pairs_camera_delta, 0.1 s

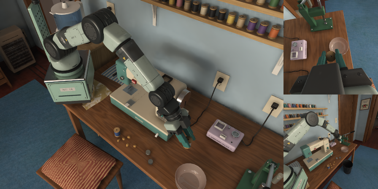R 183 181 830, 50 81 31, -61 58 -54, 30. Camera 951, -2 -69 -72

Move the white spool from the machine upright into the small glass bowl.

position x=+11 y=+54 z=+7 rotation rx=-0.3 ry=+1.0 rz=+1.0 grip=-30
